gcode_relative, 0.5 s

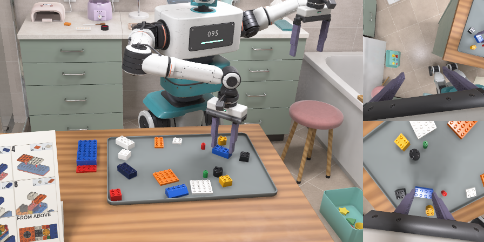R 463 -134 36, 0 0 -100, -87 -49 0, 57. L 364 288 297, 0 0 -100, 0 -100 0, 128. Base. Camera 1511 -936 838, -75 45 -48, 49 87 5

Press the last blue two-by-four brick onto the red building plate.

T1 G91 G1 X-12.3 Y-48.1 Z47.5 A-0.1 B-0.2 C5.1 S46.5
